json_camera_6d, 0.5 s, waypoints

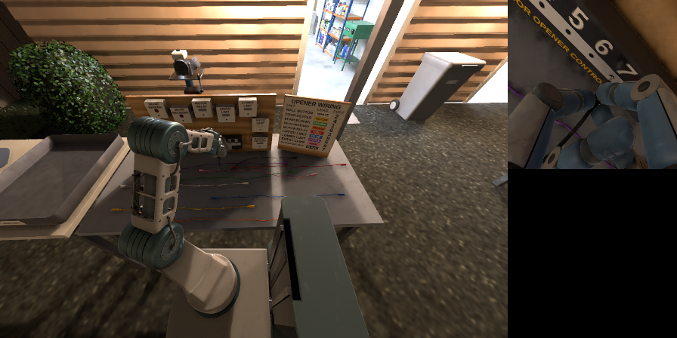R -179 -114 933, -4 -7 100, 100 -4 4, 2, tips 0 -9 157, 19 0 157, 0 12 156, 24 0 99. Base. Head -90 48. Camera 726, 0 -67 -74
{"arm": {"position": [-0.179, -0.114, 0.933], "rotation": [-0.040, -0.997, -0.069, 0.998, -0.043, 0.041], "gripper": 0.002, "thumb": [0.000, -0.009, 0.157], "index": [0.019, 0.000, 0.157], "middle": [0.000, 0.012, 0.156], "ring": [0.024, 0.000, 0.099]}, "base": [0.000, 0.000, 0.000], "head": [-1.570, 0.838]}

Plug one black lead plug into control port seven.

{"arm": {"position": [-0.175, -0.114, 0.948], "rotation": [-0.042, -0.997, -0.069, 0.998, -0.045, 0.043], "gripper": 0.000, "thumb": [0.000, -0.004, 0.155], "index": [0.016, 0.000, 0.157], "middle": [0.000, 0.006, 0.153], "ring": [0.023, 0.000, 0.099]}, "base": [0.000, 0.000, 0.000], "head": [-1.569, 0.838]}
